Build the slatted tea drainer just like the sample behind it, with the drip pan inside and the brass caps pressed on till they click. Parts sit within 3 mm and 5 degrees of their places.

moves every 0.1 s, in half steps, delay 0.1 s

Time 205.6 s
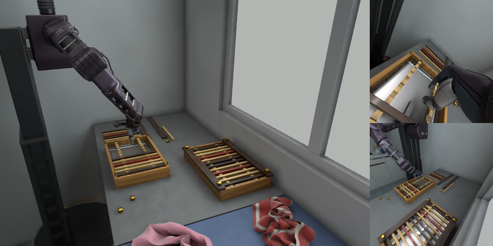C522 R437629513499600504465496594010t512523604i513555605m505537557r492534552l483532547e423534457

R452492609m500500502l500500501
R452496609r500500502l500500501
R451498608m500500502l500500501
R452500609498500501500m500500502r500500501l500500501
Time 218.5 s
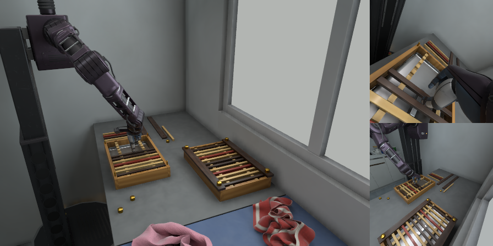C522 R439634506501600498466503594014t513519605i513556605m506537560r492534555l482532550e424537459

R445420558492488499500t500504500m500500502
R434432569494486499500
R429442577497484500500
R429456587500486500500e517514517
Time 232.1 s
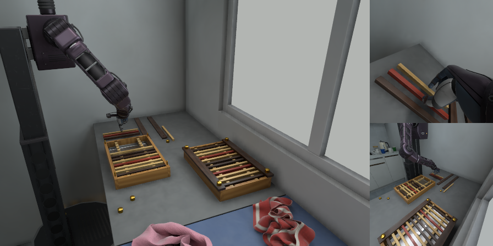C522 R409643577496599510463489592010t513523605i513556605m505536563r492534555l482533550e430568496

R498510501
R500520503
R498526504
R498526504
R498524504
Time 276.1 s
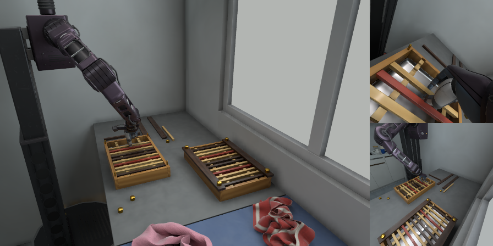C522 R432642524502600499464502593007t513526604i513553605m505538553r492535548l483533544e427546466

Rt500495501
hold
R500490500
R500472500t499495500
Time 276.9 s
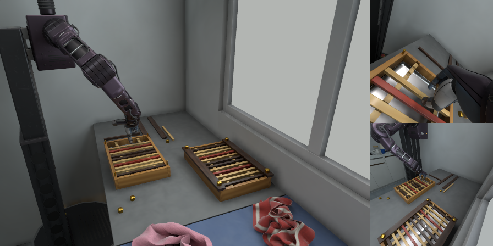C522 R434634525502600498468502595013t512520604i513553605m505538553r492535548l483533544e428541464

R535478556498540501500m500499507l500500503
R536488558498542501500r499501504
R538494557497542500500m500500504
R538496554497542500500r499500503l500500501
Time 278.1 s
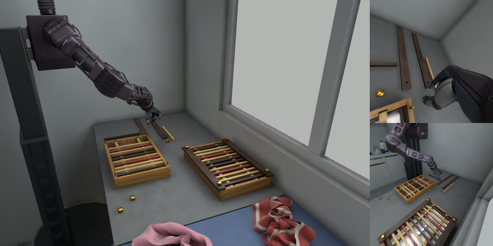C522 R457628556496600494548507588010t513523604i513555605m506536562r492534555l482533550e431555479

R536500555497540500500
R538500554497540500500e505530563
R537502552498540501500e506526564
R536506551500538500500e503524567
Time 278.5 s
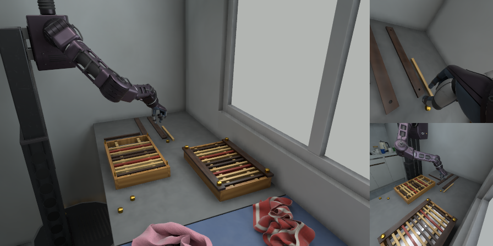C522 R464628566494600494570509571010t513523604i513555605m506536562r492534555l482533550e432563490

R532514549500536500500
R532520546498534501500
R528534544498532501500
R524550537498528501500
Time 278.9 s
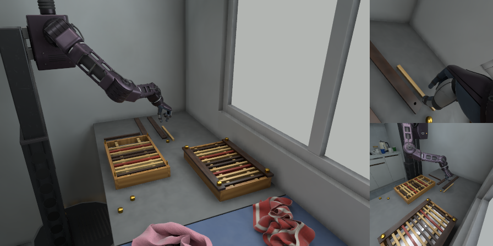C522 R471631576491600496585510551010t513523604i513555605m506536562r492534555l482533550e432568504

R516556526500520500500
R508550514
R502536506500504497500
hold
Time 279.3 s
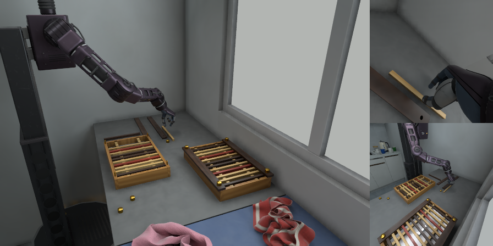C522 R475641581489599497592511538010t513523604i513555605m506536562r492534555l482533550e430572516

R497504500
hold
hold
R497508500
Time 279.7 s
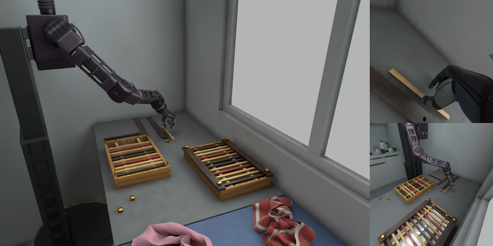C522 R475643582490599497592510538010t513523604i513555605m506536562r492534555l482533550e429572518

R497518500
R494526499498500501500
R494526499
R494526499
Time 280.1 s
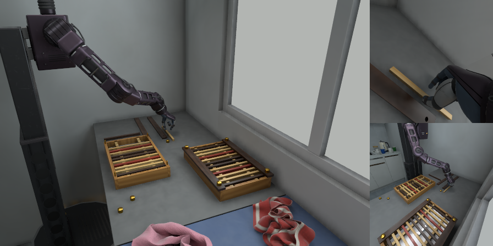C522 R475646581490599496592510538010t513523604i513555605m506536562r492534555l482533550e428573519

R496520501
R496512501
hold
hold
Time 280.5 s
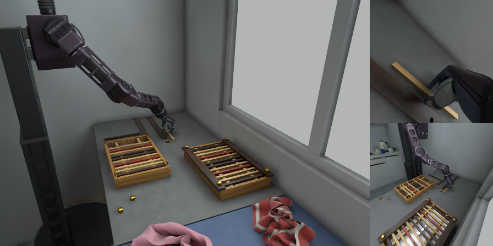C522 R475650581490599496592511538010t513523604i513555605m506536562r492534555l482533550e427574521

hold
Rt500504500i501495500
hold
Rt500504500
Rt500504500i500495500
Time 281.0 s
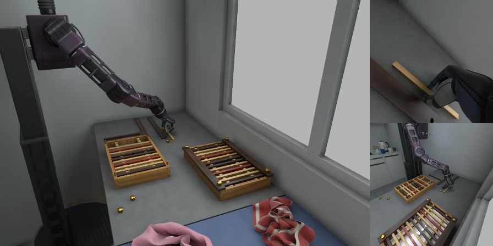C522 R474650581490599496592511538005t513526604i513551605m506536562r492534555l482533550e427574521

Rt500504500i500496500
Ri500495500
Rt500502499i500497499
Rt500506498i501493497m500500499r500500499l500500499
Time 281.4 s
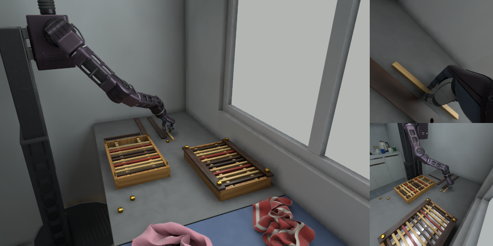C522 R474650581490599496592511538002t513528605i513549606m506536562r492534555l482533550e427574521

Rt501511496i502489495m500500497r500500497l501500498
Rt501512496
Rm500500497l501501498
Rm500500497r500500498l501500498
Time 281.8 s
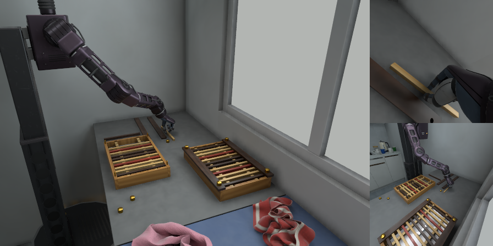C522 R475650581490599496592511538001t513529604i513548605m506537559r492534553l483533548e427574521

Ri502489496r500500498
Rm500500497r500500498l500500498
hold
Rm500500498r500500498l501499500
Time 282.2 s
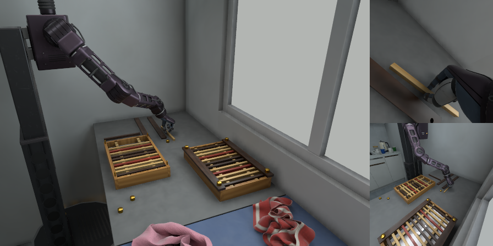C522 R474650581490599496592511538001t512529604i514548605m506537556r492534551l483533546e427574521

Rl501499500
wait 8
R498482501
R497460500500498500500
R494432495500494500500
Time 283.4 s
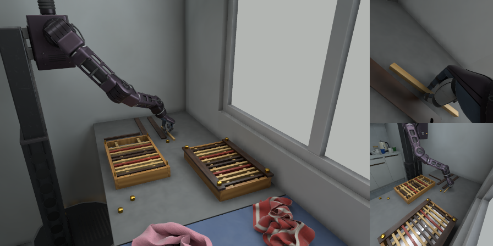C522 R474649581490599496592511538001t512529604i514548605m506537555r492534550l483532545e427574521

R485416486500488500500e525476436
R476418473500476497500e527470420
R465434461502466499500
R456456455500462500500
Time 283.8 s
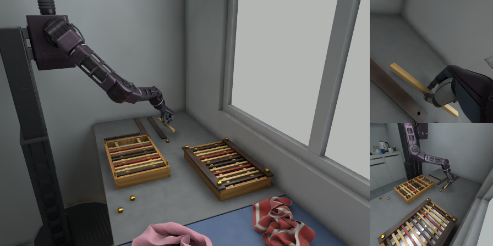C522 R472635579491600495589510545001t512529604i514548605m506537555r492534550l483532545e431570509

R455474453500460500500
R456488455500460500500
R458494454500460500500
R458498454501460502500
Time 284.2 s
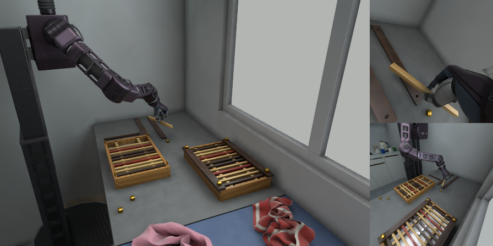C522 R464629569493600494574509567001t512529604i514548605m506537555r492534550l483532545e432565494

R458498454500460500500
R459500456500460500500
R458500454500460500500
R458500454503460500500
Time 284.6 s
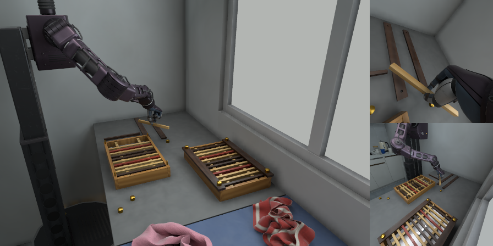C522 R456628560496600492553509585001t512529604i514548605m506537555r492534550l483532545e432559483

R458500454503460500500
R459500456501460502500
R459500456500462500500
R459498456500460500500
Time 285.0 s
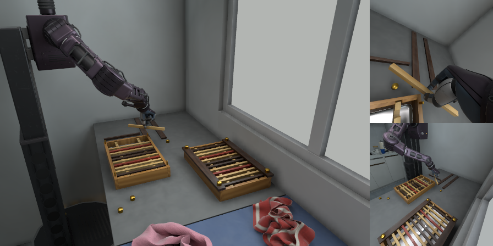C522 R448628551498600493528508596001t512529604i514548605m506537555r492534550l483532545e431551475

R458500454500460500500
R460500457501462502500
R460502457501462502500
R464504459502462499500
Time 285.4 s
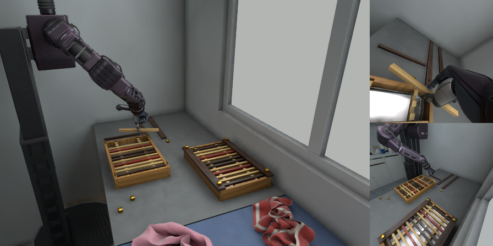C522 R440628542500600493501507600001t512529604i514548605m506537555r492534550l483532545e431544469

R462508460500464500500
R465512464500466500500
R469516466500470500500
R475524476500476500500e501500502
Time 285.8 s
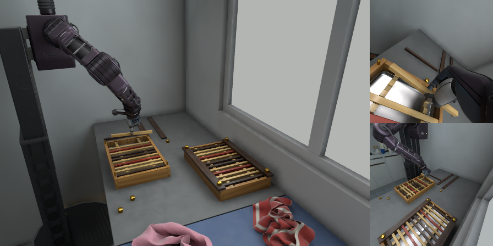C522 R433630534501600494477506597001t512529604i514548605m506537555r492534550l483532545e431540466

R482526485500484500500
R492518496
hold
hold
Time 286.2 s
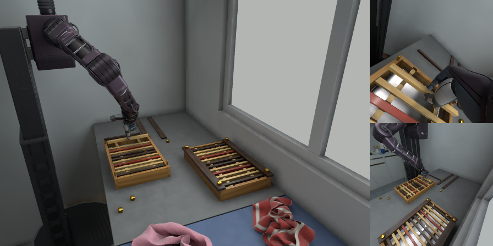C522 R430634530502600494466506594001t512529604i514548605m506537555r492534550l483532545e431541467

hold
hold
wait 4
R498504501505502497500
R500508500509502491500
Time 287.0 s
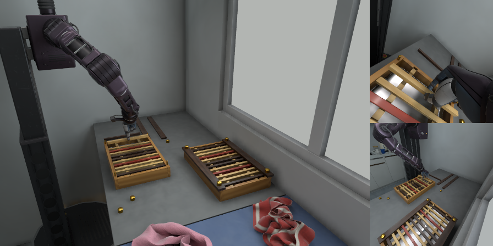C522 R430635530502600495466506594001t512529604i514548605m506537555r492534550l483532545e431541467

R500512500507502493500
R498514501
R497514502
R494510502500500503500
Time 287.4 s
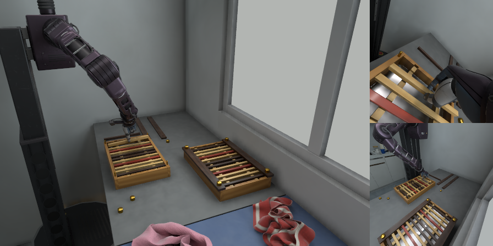C522 R430637530506600498467504594001t512529604i514548605m506537555r492534550l483532545e430542467

R496506501498500504500
R498506501497500507500
R499508506497500507500
R497510507
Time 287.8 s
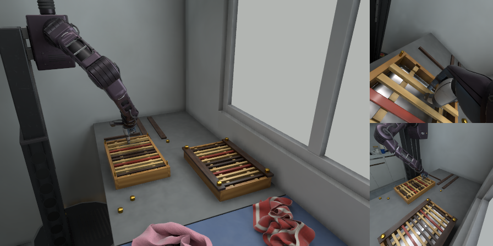C522 R430639529503600497467503594001t512529604i514548605m506537555r492534550l483532545e430544467

R498510504
R498510501
R500506500
hold
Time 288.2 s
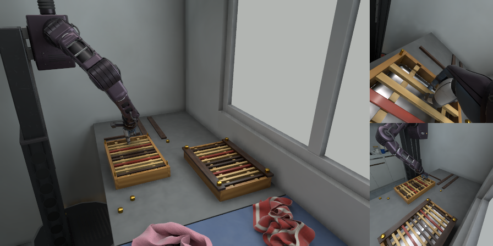C522 R430641530501600497467503594001t512529604i514548605m506537555r492534550l483532545e430546469

R498500501
hold
hold
Rt501506498i501494498
Rt501500500i500500501
